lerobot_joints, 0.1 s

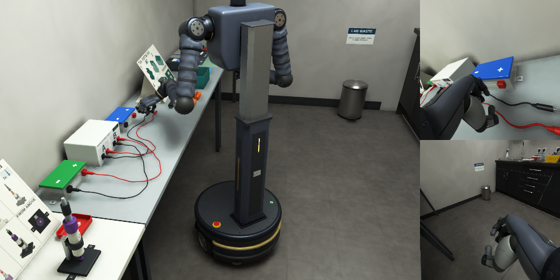R joints -8 16 -23 113 -40 -92 132, 436 -293 104, 61 -8 -79, -12 -99 1, 13, tips 17 27 106, 17 67 107, 6 43 74, -10 40 66, -22 39 59. L joints -21 19 -5 114 -35 -88 101, 340 409 59, 20 20 -96, -7 -97 -22, 13, tips 17 -27 106, 17 -67 108, 6 -44 74, -10 -41 66, -21 -40 59. Torso joints 818. Base. Camera -1361 915 885, 76 -41 -50, -48 -88 -2
{"right_j1.pos": -8.3, "right_j2.pos": 16.2, "right_j3.pos": -22.8, "right_j4.pos": 113.2, "right_j5.pos": -39.6, "right_j6.pos": -91.9, "right_j7.pos": 131.8, "right_grip.pos": 13, "right_thumb_x.pos": 17.1, "right_thumb_y.pos": 27.3, "right_thumb_z.pos": 105.8, "right_index_x.pos": 17.4, "right_index_y.pos": 66.9, "right_index_z.pos": 107.4, "right_middle_x.pos": 6.4, "right_middle_y.pos": 43.4, "right_middle_z.pos": 74.3, "right_ring_x.pos": -9.9, "right_ring_y.pos": 40.5, "right_ring_z.pos": 65.9, "right_little_x.pos": -21.7, "right_little_y.pos": 39.4, "right_little_z.pos": 59.2, "left_j1.pos": -21.2, "left_j2.pos": 18.8, "left_j3.pos": -5.3, "left_j4.pos": 113.9, "left_j5.pos": -35.2, "left_j6.pos": -87.8, "left_j7.pos": 101.2, "left_grip.pos": 13, "left_thumb_x.pos": 17.5, "left_thumb_y.pos": -27.3, "left_thumb_z.pos": 106.1, "left_index_x.pos": 17.4, "left_index_y.pos": -66.7, "left_index_z.pos": 107.6, "left_middle_x.pos": 6.2, "left_middle_y.pos": -43.7, "left_middle_z.pos": 73.7, "left_ring_x.pos": -10.1, "left_ring_y.pos": -40.7, "left_ring_z.pos": 65.8, "left_little_x.pos": -21.2, "left_little_y.pos": -39.5, "left_little_z.pos": 59.1, "t1.pos": 817.7, "forward.pos": 0.0, "left.pos": 0.0, "turn_left.pos": 0.0}

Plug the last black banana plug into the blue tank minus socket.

{"right_j1.pos": -8.3, "right_j2.pos": 16.2, "right_j3.pos": -22.8, "right_j4.pos": 113.3, "right_j5.pos": -39.6, "right_j6.pos": -92.0, "right_j7.pos": 131.7, "right_grip.pos": 13, "right_thumb_x.pos": 17.6, "right_thumb_y.pos": 26.7, "right_thumb_z.pos": 105.9, "right_index_x.pos": 17.2, "right_index_y.pos": 67.3, "right_index_z.pos": 107.3, "right_middle_x.pos": 6.4, "right_middle_y.pos": 43.5, "right_middle_z.pos": 74.5, "right_ring_x.pos": -9.9, "right_ring_y.pos": 40.6, "right_ring_z.pos": 65.7, "right_little_x.pos": -21.5, "right_little_y.pos": 39.4, "right_little_z.pos": 59.3, "left_j1.pos": -17.2, "left_j2.pos": 22.3, "left_j3.pos": -7.8, "left_j4.pos": 114.0, "left_j5.pos": -27.2, "left_j6.pos": -83.4, "left_j7.pos": 92.7, "left_grip.pos": 14, "left_thumb_x.pos": 17.6, "left_thumb_y.pos": -27.3, "left_thumb_z.pos": 106.1, "left_index_x.pos": 17.1, "left_index_y.pos": -66.2, "left_index_z.pos": 107.3, "left_middle_x.pos": 6.2, "left_middle_y.pos": -44.0, "left_middle_z.pos": 73.9, "left_ring_x.pos": -10.1, "left_ring_y.pos": -40.7, "left_ring_z.pos": 65.8, "left_little_x.pos": -20.9, "left_little_y.pos": -39.6, "left_little_z.pos": 59.2, "t1.pos": 817.4, "forward.pos": 0.0, "left.pos": 0.0, "turn_left.pos": 0.0}
